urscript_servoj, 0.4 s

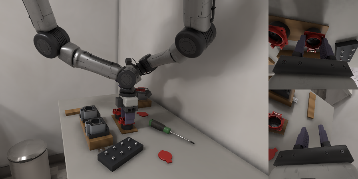R joints 32 10 -64 61 94 -66 -146, 397 58 150, -41 71 -58, 34 70 62, 30. L joints 22 7 -89 79 23 -74 33, 235 -52 50, 0 0 -100, -76 -65 0, 42. Torso joints 630. Base. Camera -353 -271 372, 91 30 -30, 33 -94 4
servoj([0.5574, 0.1772, -1.1231, 1.0696, 1.6383, -1.1451, -2.5491]) # right
rq_move(173) # right
servoj([0.3855, 0.1218, -1.5532, 1.3832, 0.4044, -1.2899, 0.5719]) # left
rq_move(142) # left
set_torso([0.630])
set_base([0.000, 0.000, 0.0000])

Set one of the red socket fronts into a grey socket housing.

servoj([0.3908, 0.1322, -1.5484, 1.4252, 0.4070, -1.3214, 0.5787]) # left
rq_move(160) # left
set_base([0.000, 0.000, 0.0001])
